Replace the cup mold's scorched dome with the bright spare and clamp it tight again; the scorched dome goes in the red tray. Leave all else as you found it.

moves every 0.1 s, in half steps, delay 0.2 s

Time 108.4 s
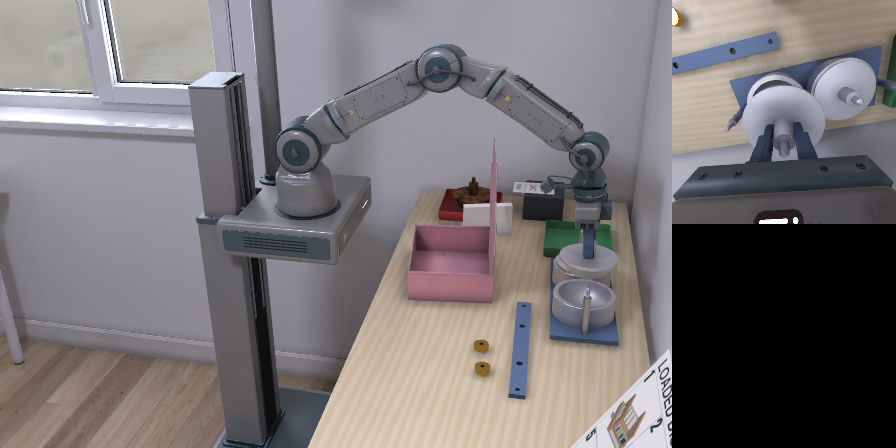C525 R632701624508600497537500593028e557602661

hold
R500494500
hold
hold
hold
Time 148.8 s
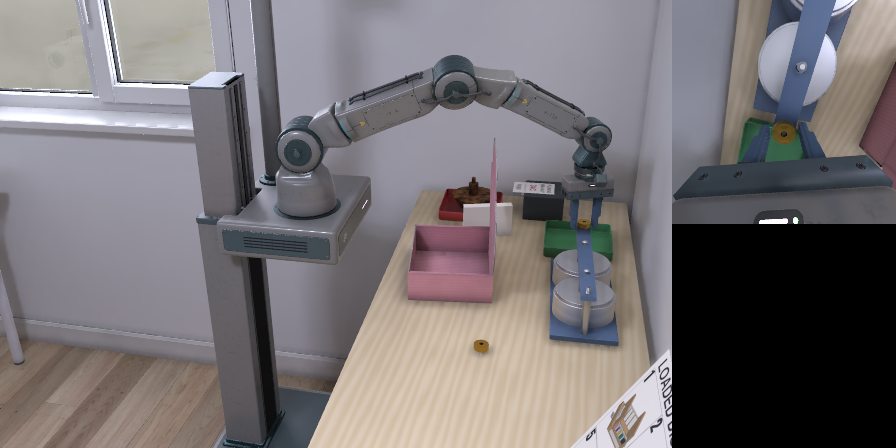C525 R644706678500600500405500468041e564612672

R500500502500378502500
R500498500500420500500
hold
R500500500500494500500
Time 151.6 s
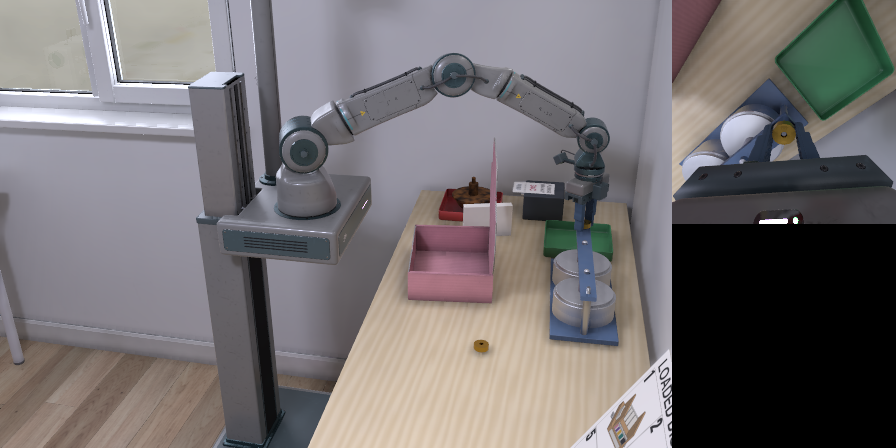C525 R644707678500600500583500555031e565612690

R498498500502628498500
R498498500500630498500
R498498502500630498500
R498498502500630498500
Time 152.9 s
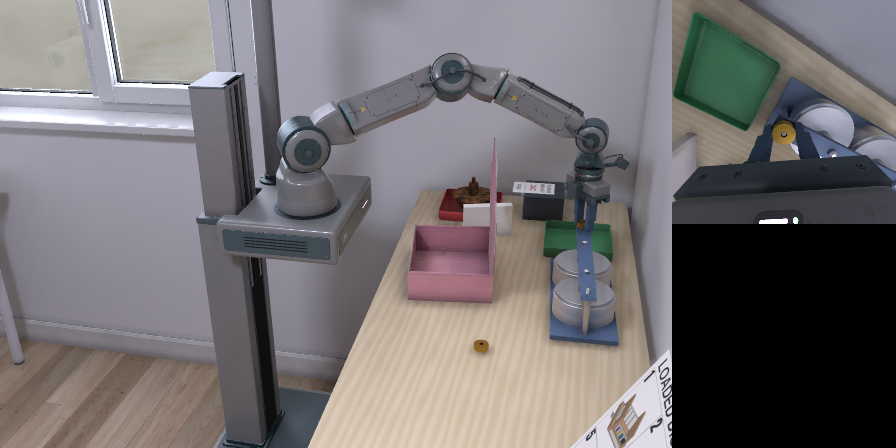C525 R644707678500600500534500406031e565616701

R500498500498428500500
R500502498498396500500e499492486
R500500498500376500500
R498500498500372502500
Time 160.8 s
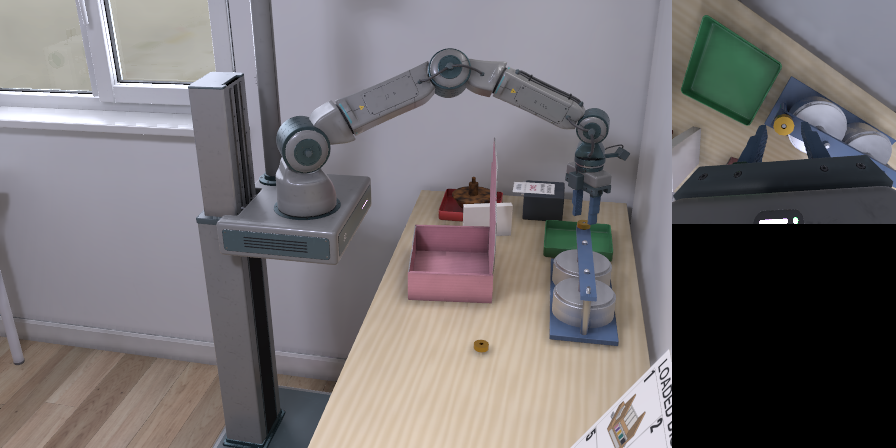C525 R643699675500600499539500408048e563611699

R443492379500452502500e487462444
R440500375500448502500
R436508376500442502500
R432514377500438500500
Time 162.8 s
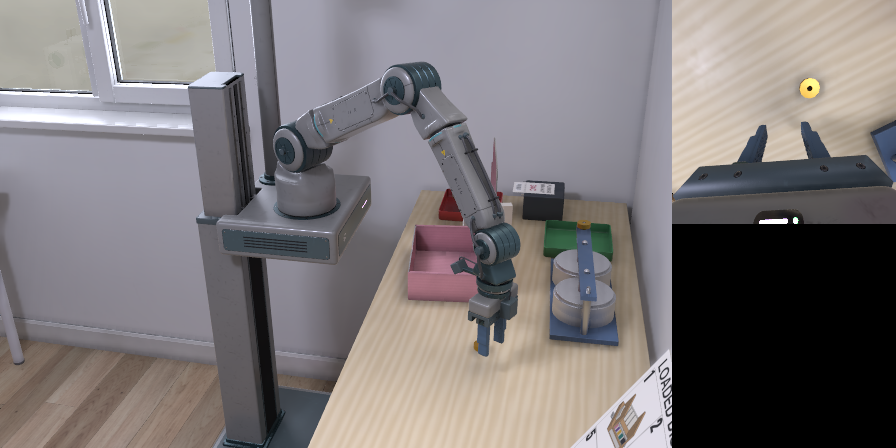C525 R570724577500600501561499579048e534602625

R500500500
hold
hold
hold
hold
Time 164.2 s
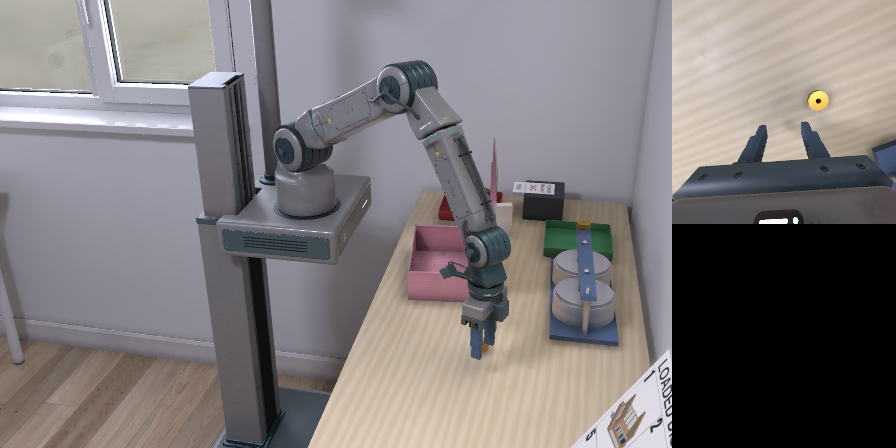C525 R569724583500600500557500582048e535598629

R507522556500498500500
R504536530
R502540512
R500542502
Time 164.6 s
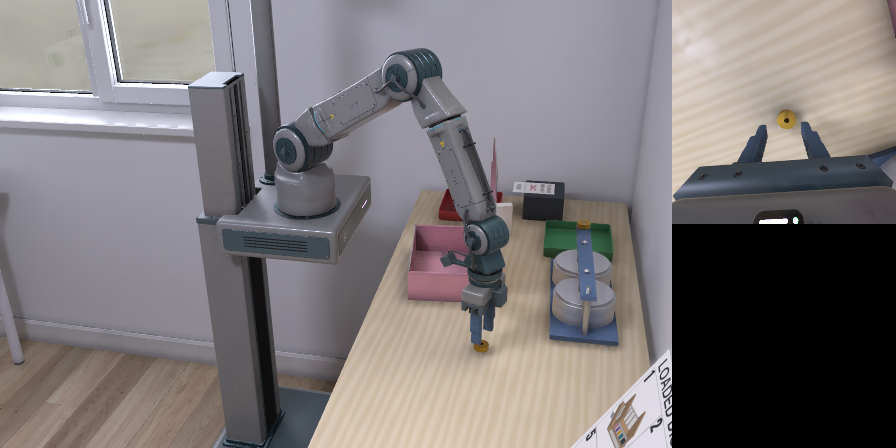C525 R571728595500600500556500583048e538597634

R500536498
R498522498
R500508498
R500500500
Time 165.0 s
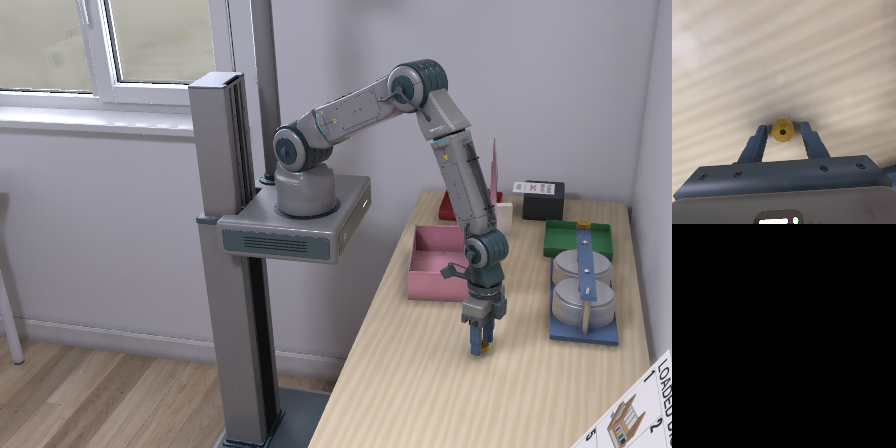C525 R571735595500600500556500583048e540602631

hold
hold
R500500500500500500460
R500500500500500500460
R500500500500500500469
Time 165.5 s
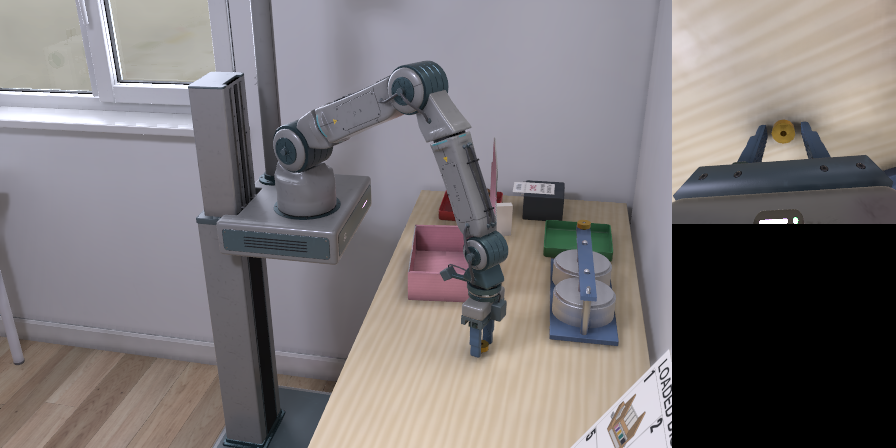C525 R571735595500600500556500583043e540602631

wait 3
R504474499500492500500
R513448502500480500500
R538422505500458500500
R565416509500440500500
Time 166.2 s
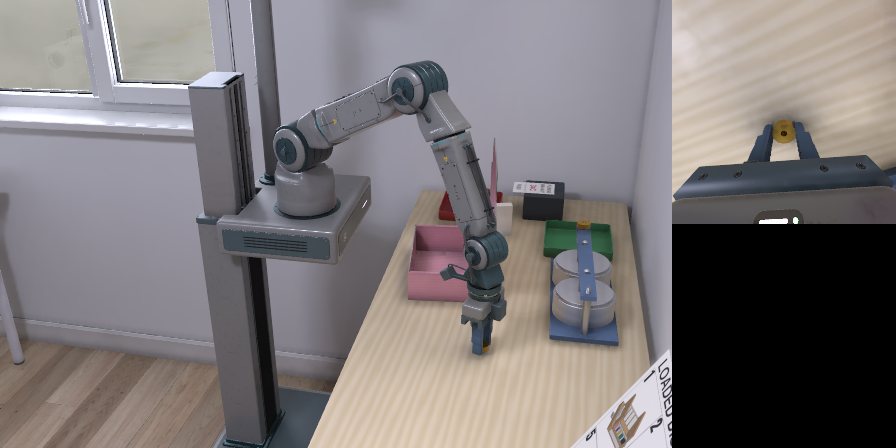C525 R571732595500600500553500585031e538599632

R594416512500428500500
R607424513500422502500
R613430514500418502500
R615434514500418500500
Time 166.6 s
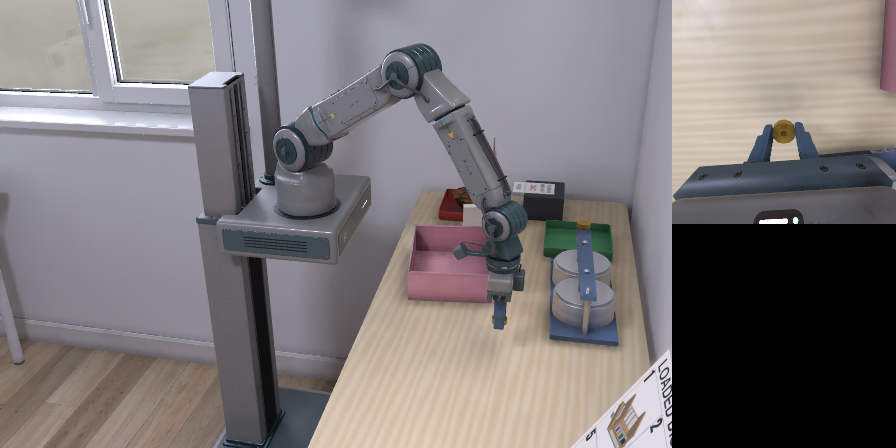C525 R585716597500600500514500599031e538594636

R617438515500420500500
R617444515500422500500
R611458514500430500500
R596474511500442498500
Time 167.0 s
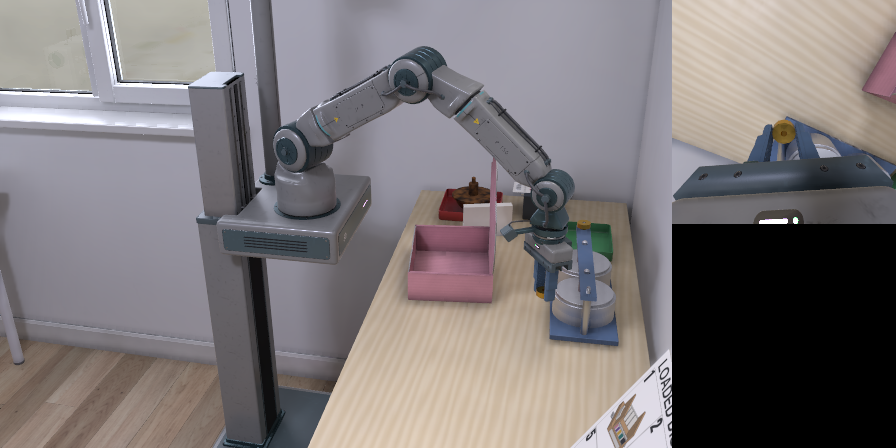C525 R608703600499600500458500591031e543601637

R567498507500458498500
R538514505500472498500
R515516503500486500500
R504506501
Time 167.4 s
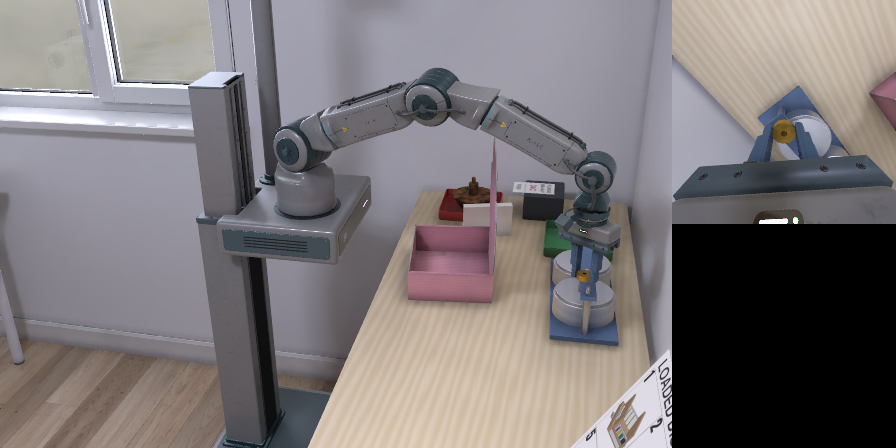C525 R625699602500600500428500569031e550612637

hold
hold
hold
hold
hold
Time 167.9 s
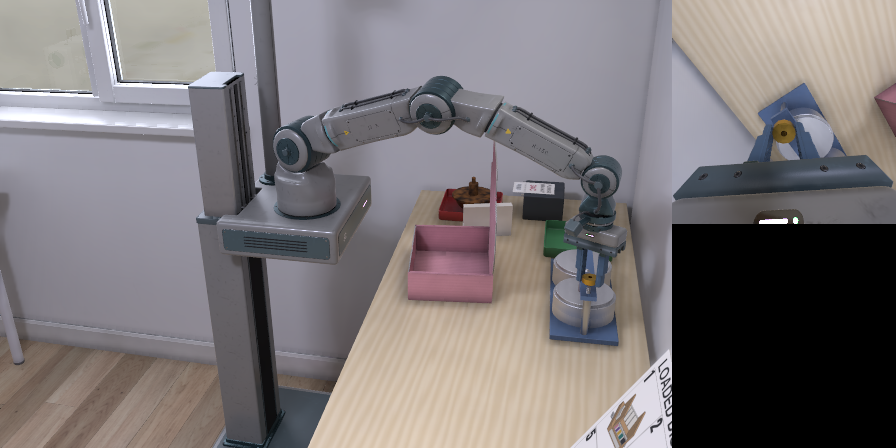C525 R626701602500600500426500567031e551613637

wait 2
R500504500500468500500
R500506500500438500500
R500510500500422500500
R500510500500420500500
R498512500500420500500
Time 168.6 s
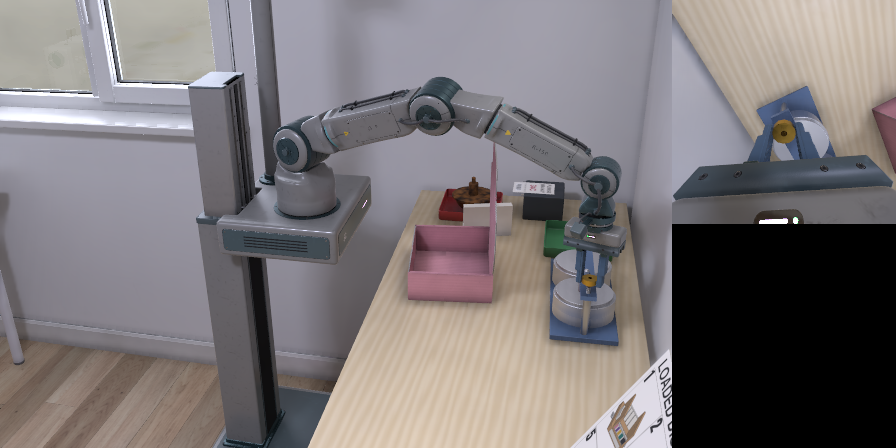C525 R626701602500600500414500551031e550614636

R498510500500420500500
R500510500500420500500
R500508500500420500500
R500508500500420500500
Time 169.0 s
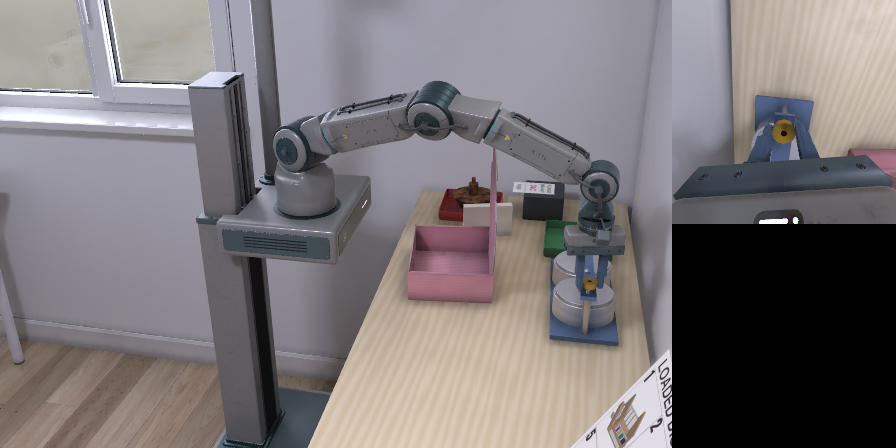C525 R626704603500600500400500491031e549616632

R500508500500426500500
R500506500500450500500
hold
hold
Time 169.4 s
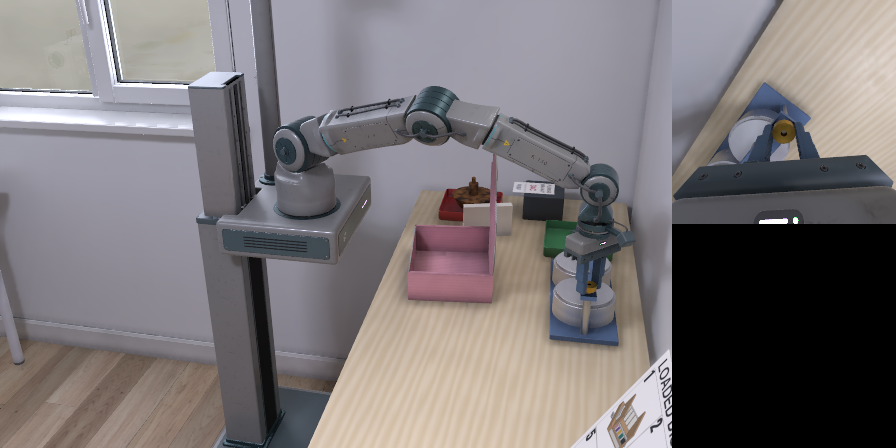C525 R626705602500600500419500442030e547617630

hold
R500504502500534500490
R500504502500570500500
R500504502500602500500
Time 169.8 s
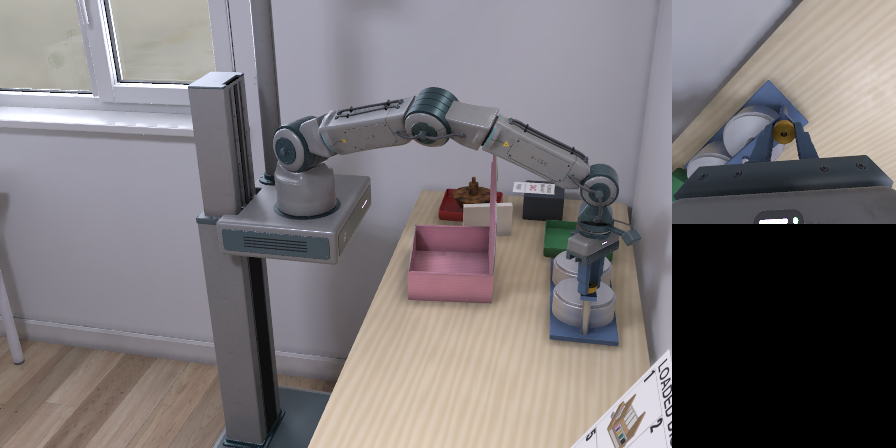C525 R626705602500600500421500439029e548617630

R500504502500618500500
R500504502500626500500
R502502502500628498500
R502502502500628498500
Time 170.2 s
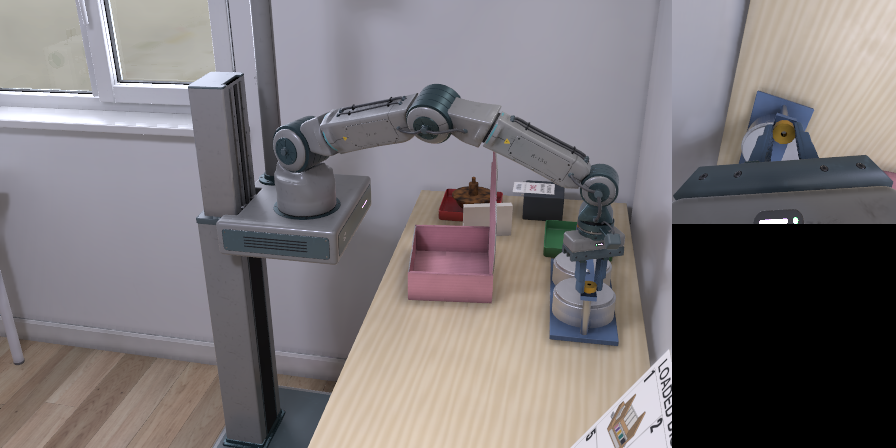C525 R626705602500600500400500504029e550616634

R502502502500628498500
R502502502500626498500
R502502502500626498500
R502502502500626498500
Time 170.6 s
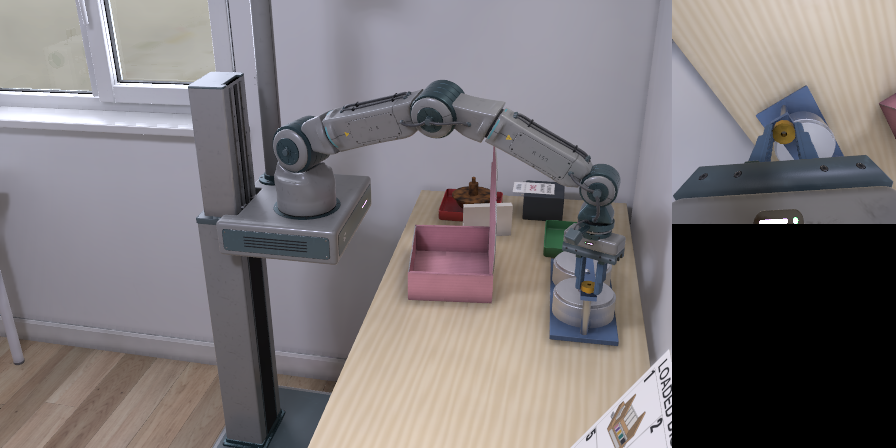C525 R626705602500600500438500579029e552615638

R502502502499628496500
R502502502499628496500
R502502502500626498500
R502502502500624498500
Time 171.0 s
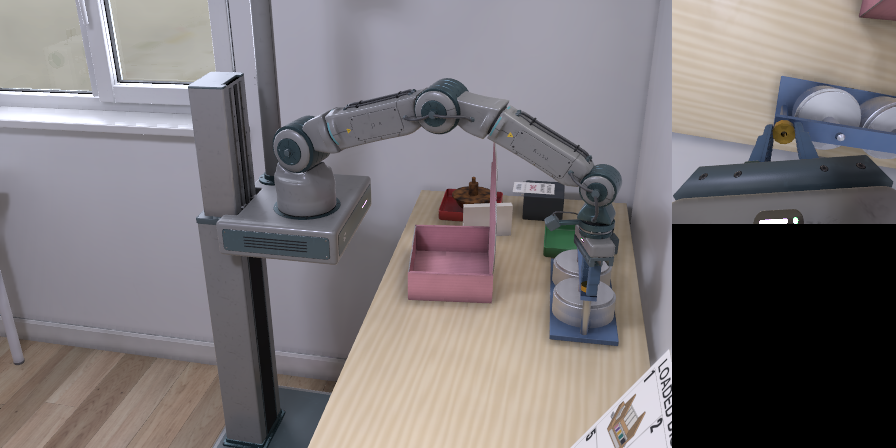C525 R626705602500600500520500598029e554614642

R502502502500626498500
R502502502500626498500
R502502502500626498500
R502502502500624498500
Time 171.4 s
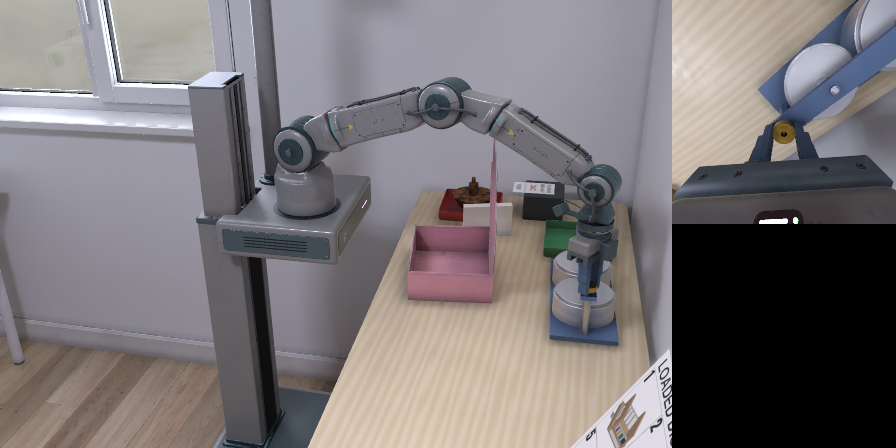C525 R626705602500600500588500548029e557615646

R502502502500624498500
R502502502500626498500
R502502502500626498500
R502502502500626498500
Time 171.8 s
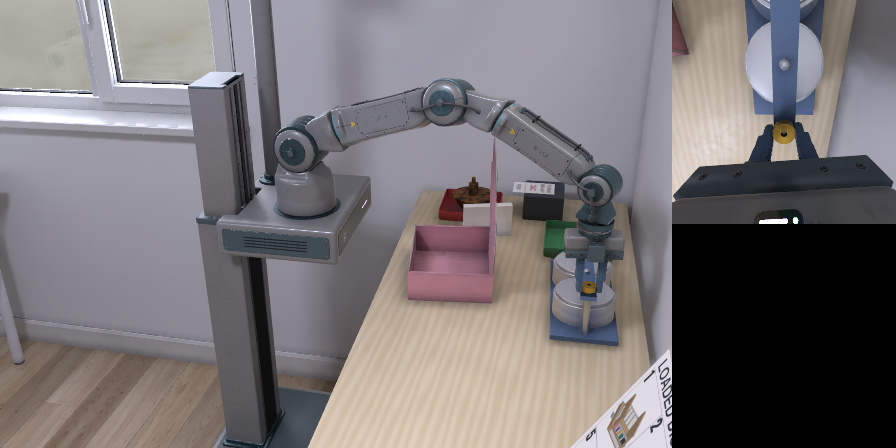C525 R626705602500600500594500465029e559616650

R502502502499624496500
R502500502499624496500
R503500504500618498500
R503500504500578498500
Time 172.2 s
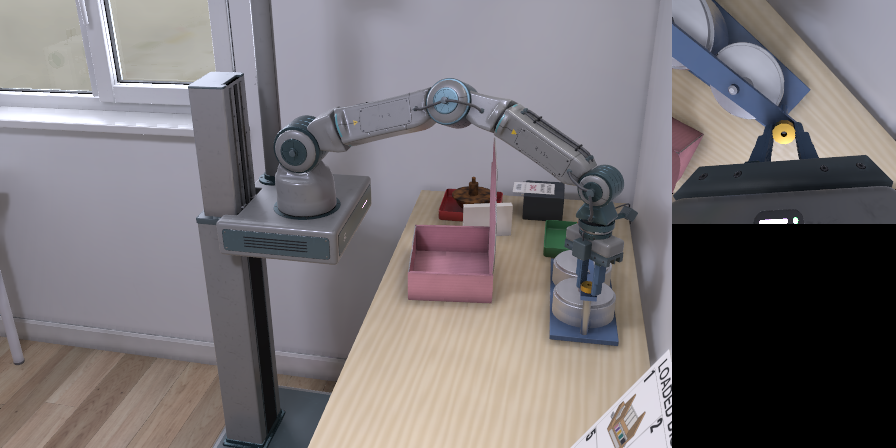C525 R626705602500600500534501406029e561618654

hold
hold
hold
R502500502498486500511
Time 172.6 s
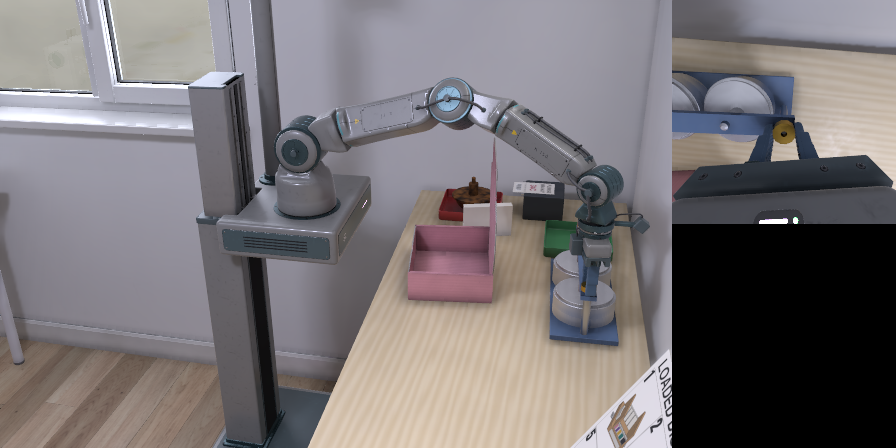C525 R626705602500600501489501401029e562619655

R502500502498466500500
R500500500500428500500
R500500498500396500500
R500500498500376500500
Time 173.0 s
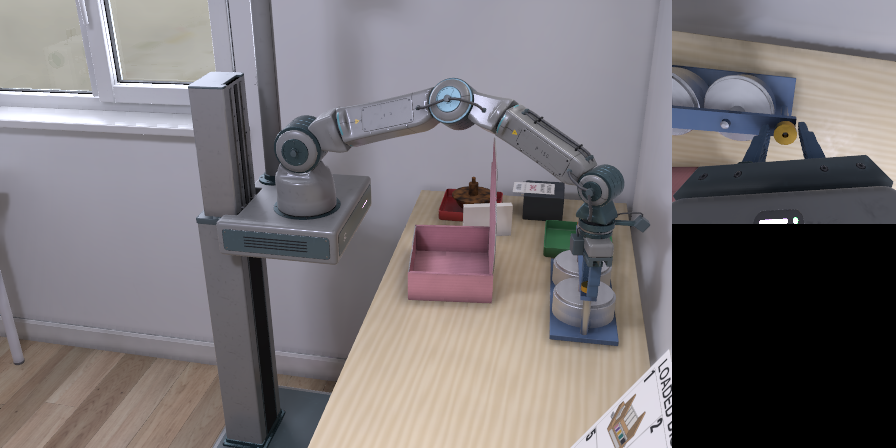C525 R626706603500600500504500400040e562618655

R500500500500372500500
R498500498500370500500
R498500498500370500500
R500498500500370502500
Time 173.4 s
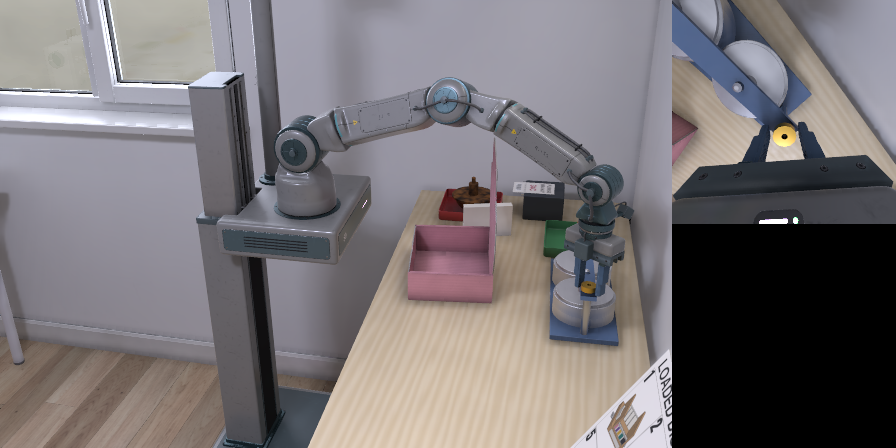C525 R626706603500600500577500437040e559616651

R500498502500370502500
R500500500500372502500
R500500500500372500500
R500500500500370500500
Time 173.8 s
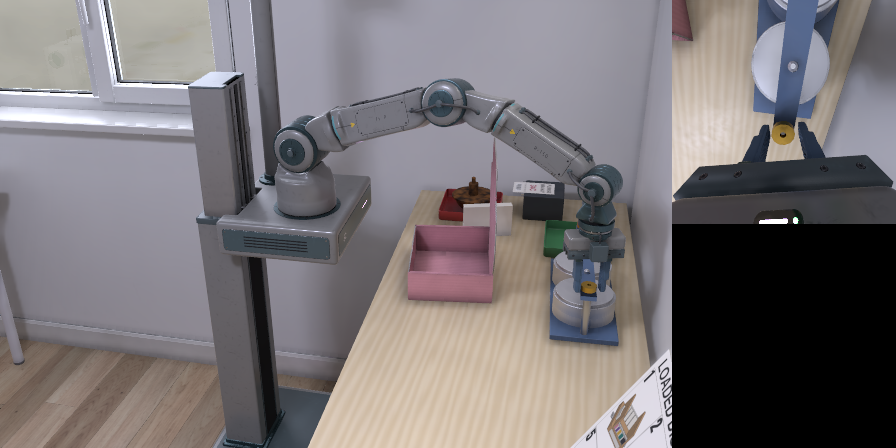C525 R626705603500600500598500521040e557615646

R500500500498370500500
R500500500498370500500
R500500500500372502500
R500500500500372502500
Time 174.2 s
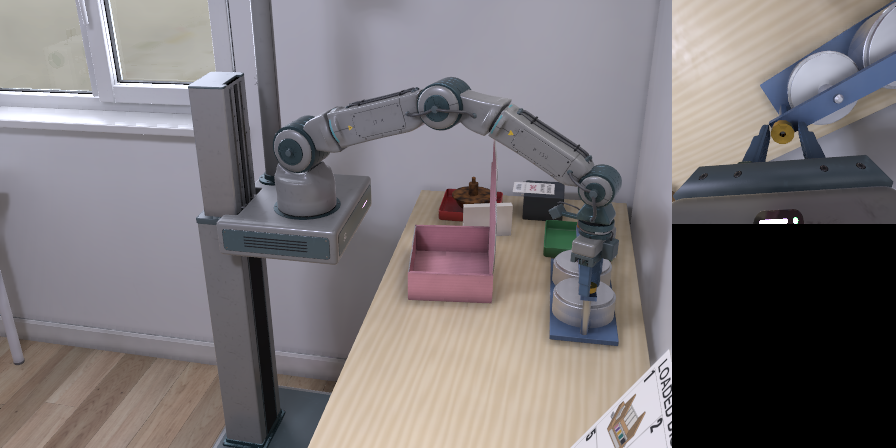C525 R626705602500600500545500589040e554614642

R500502498500372502500
R498500500500370500500
R498500500500370500500
R500500500500370500500
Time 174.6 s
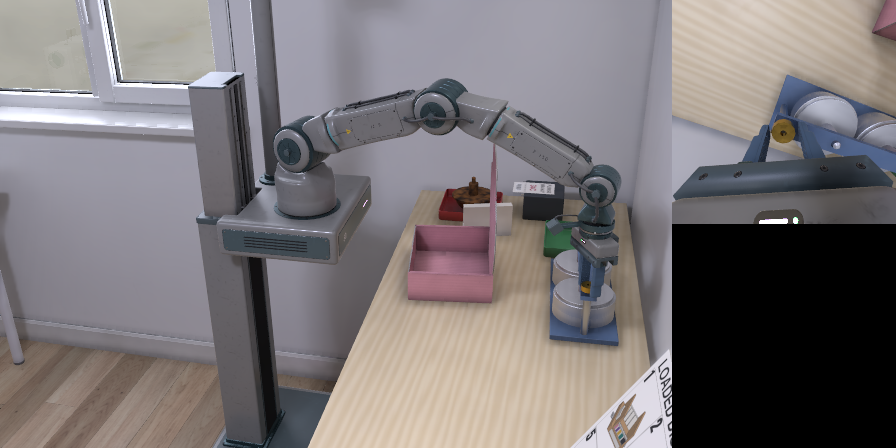C525 R626705602500600500459500591040e552615638

R500500500498372502500
R500500500498372500500
R500498500500370500500
R500500500500370500500
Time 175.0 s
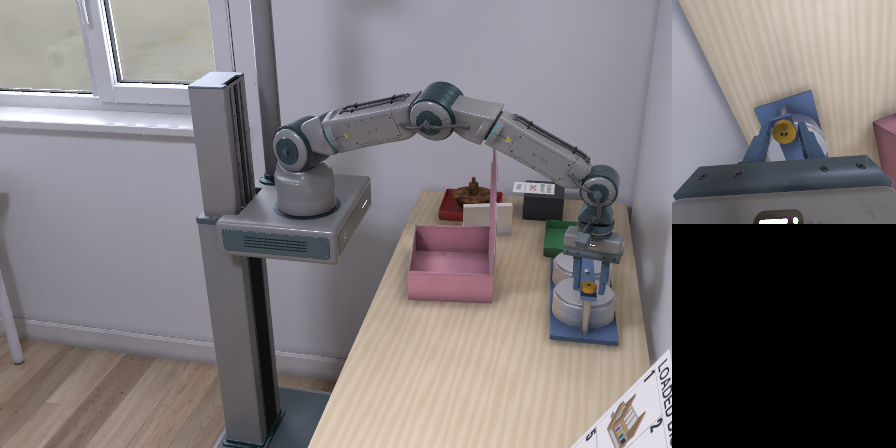C525 R626705603500600500403500525040e550616633

R500500500500380502500
R500500500500420500500
R500500500500466500500
R500500500
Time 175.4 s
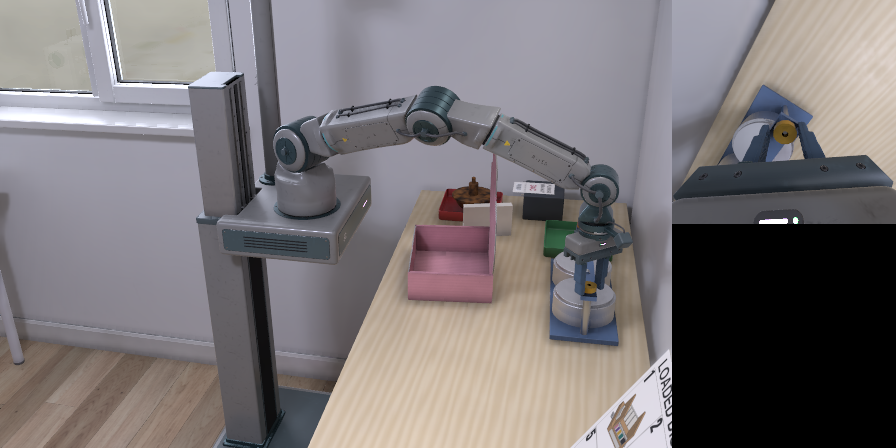C525 R626705603500600500417500444040e548618630

hold
hold
R498500498500514500478
R498500498500532500500
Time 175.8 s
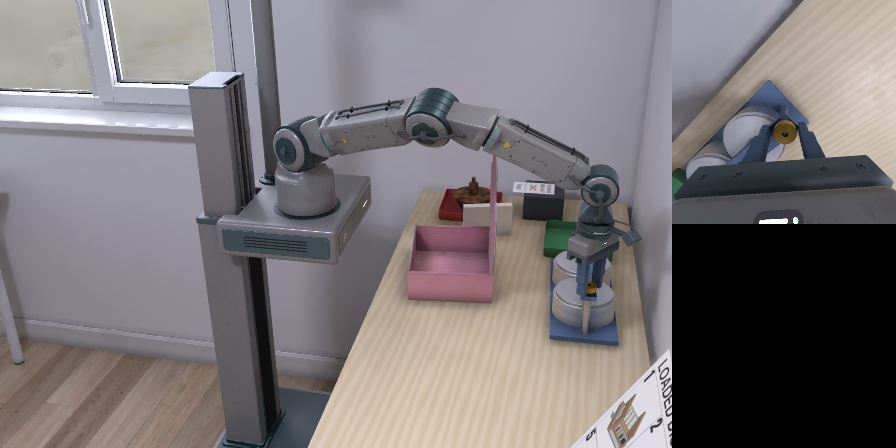C525 R626705603500600500421500438040e548618630

R498500500500570500500
R500500500500606500500
R500500500500626500500
R500500500500630498500
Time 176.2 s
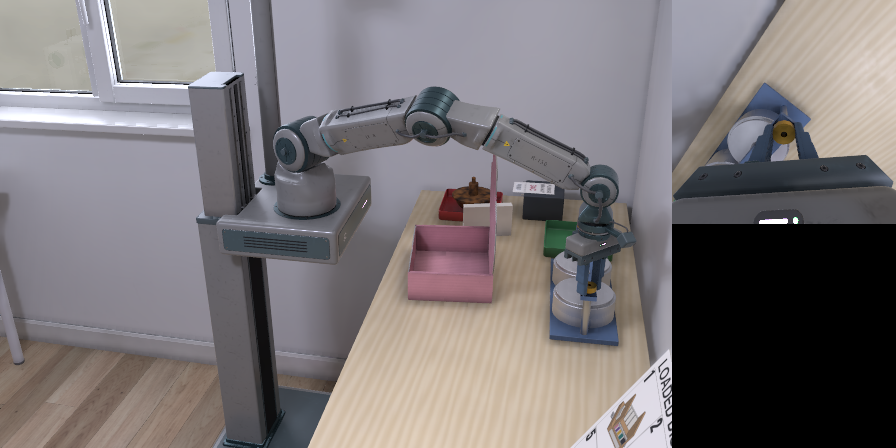C525 R626705602500600500406500467029e549617632

R500500500500630498500
R500500500500628498500
R500500500500628498500
R500500500500630498500
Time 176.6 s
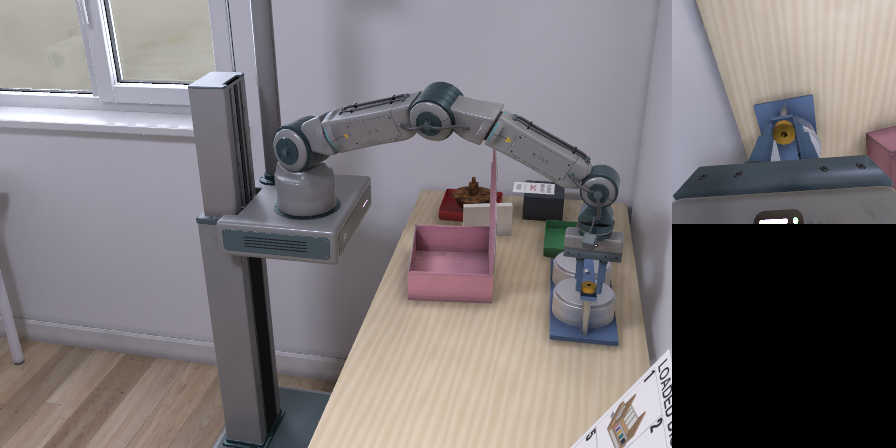C525 R626705602500600500415500553029e551615636

R500500500498630498500
R500498500498630498500
R500498500498630498500
R500498500498630498500
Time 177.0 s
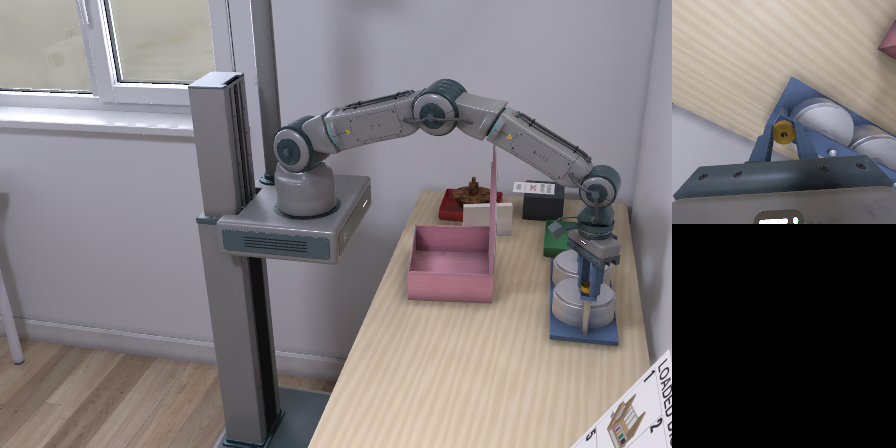C525 R626706602500600500488499599029e554615640

R500498500498630498500
R500498500500630498500
R500498500500628498500
R500498500500628498500
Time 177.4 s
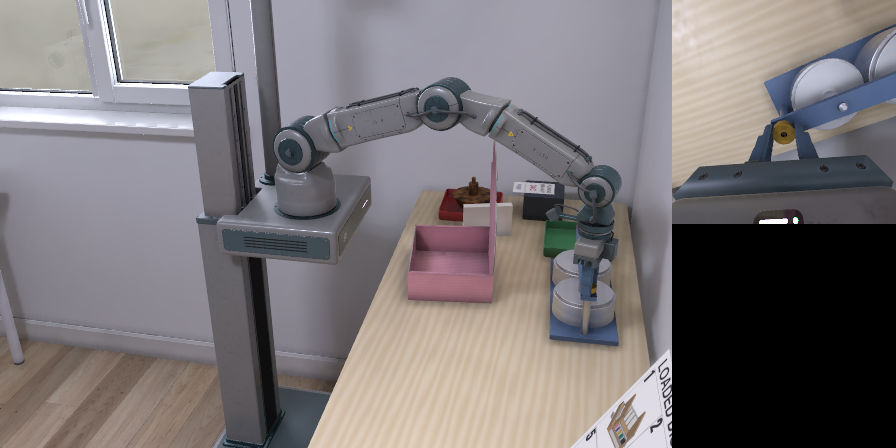C525 R626706602500600500561500579029e555615644

R500498500500630498500
R500498500500630498500
R500498500500630498500
R500498502498630498500
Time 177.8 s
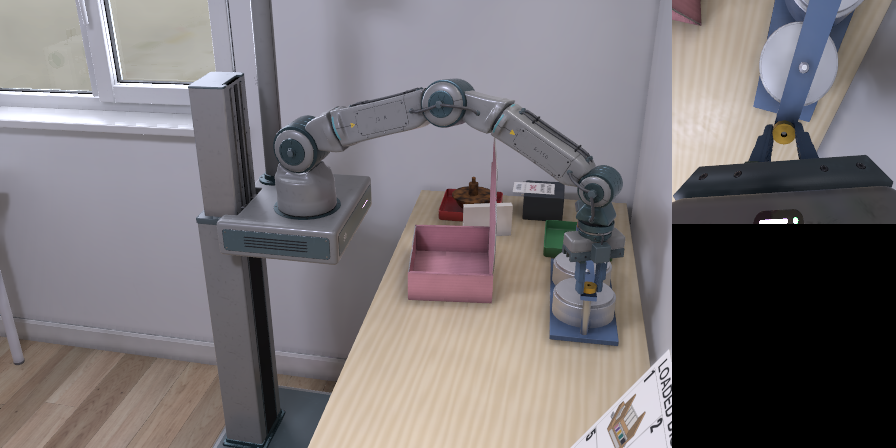C525 R626706602500600500600501490029e559616649

R500498502498630498500
R500498502498630498500
R500498502498630498500
R500498500498620498500
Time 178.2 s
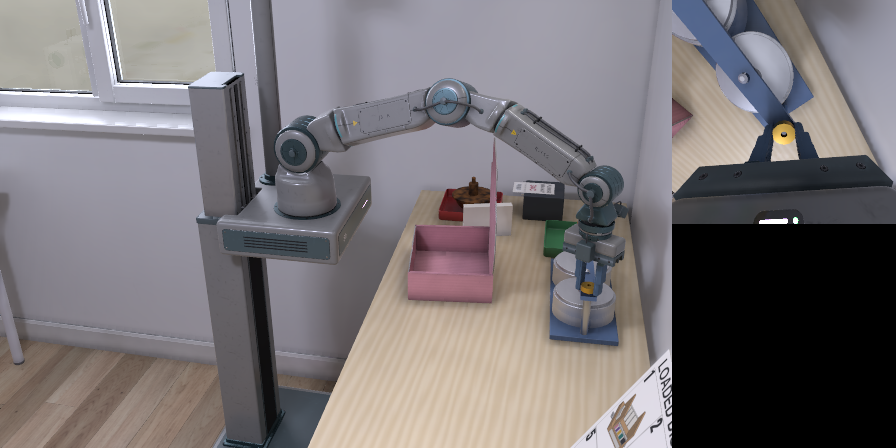C525 R626706602499600501555501416029e561618653

R500498500498580498500
hold
hold
hold
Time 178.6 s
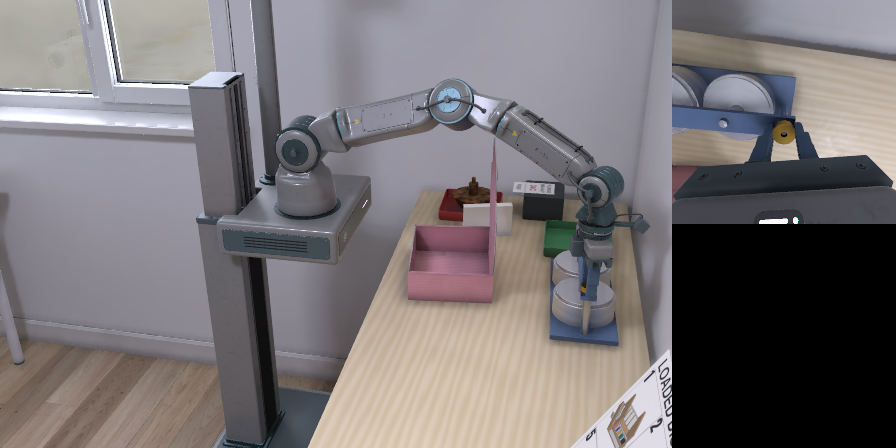C525 R626706602500600501489501401029e562619655

R500498502498486498511
R500498502498468500500
R500498500498430500500
R500500498500396500500
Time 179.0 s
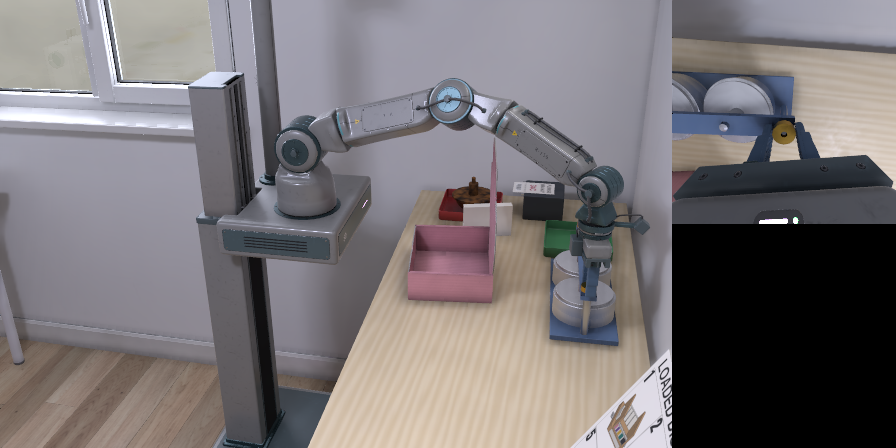C525 R626706602500600500495500400040e562618656

R500500498500376500500
R498500500500370502500
R498502500498370502500
R500500498500370502500
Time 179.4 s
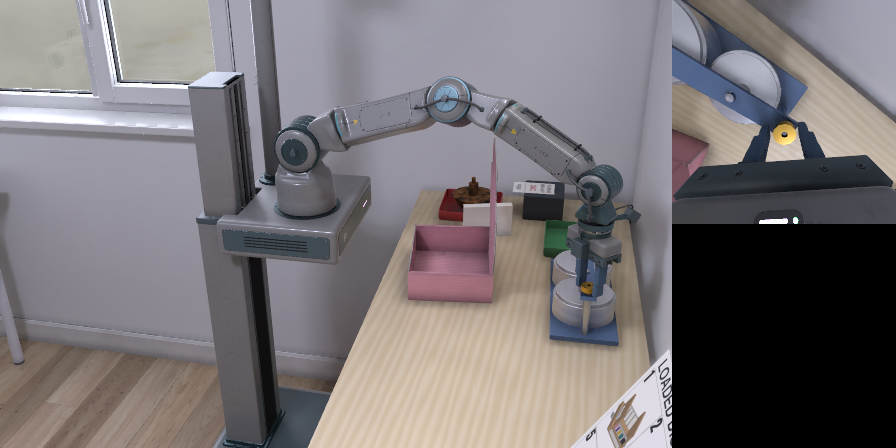C525 R626706603500600500561500421040e560616652

R500500498500372502500
R500498500500370502500
R500500500500370500500
R500500500500370500500
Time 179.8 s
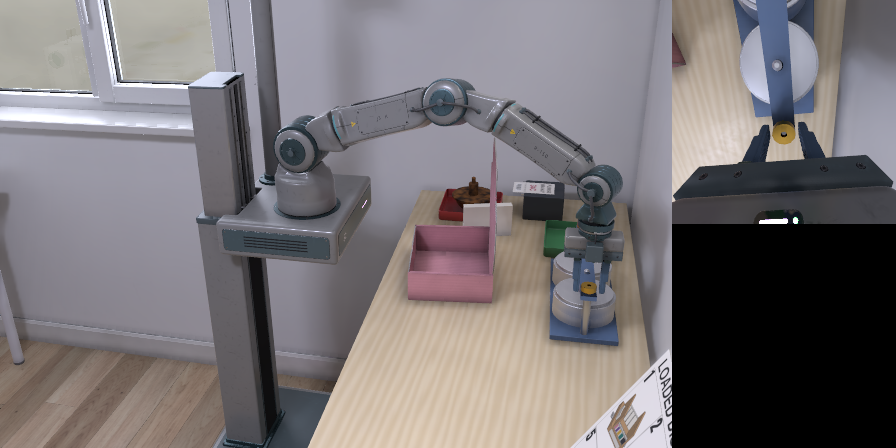C525 R626706602500600500600500498040e558615648

R498502498500372502500
R500500500500372502500
R500500502500372502500
R500500500500370502500
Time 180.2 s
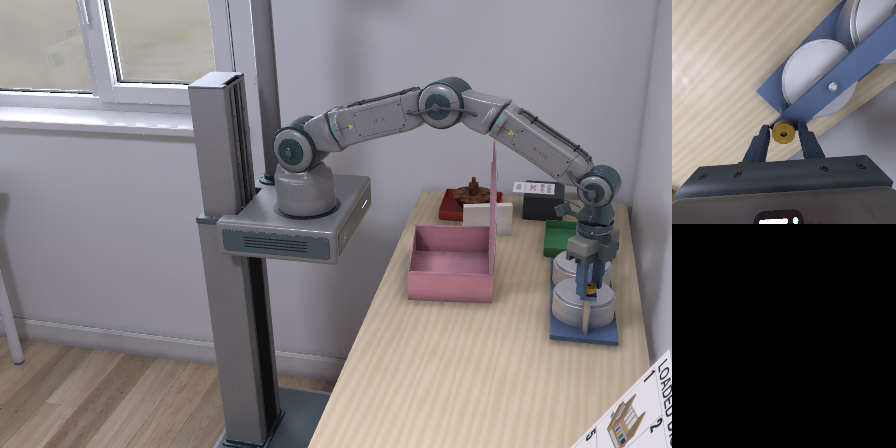C525 R626706602500600500564500577040e555615643

R500500500500370502500
R500500500500370500500
R498500498500372500500
R498500500500372500500
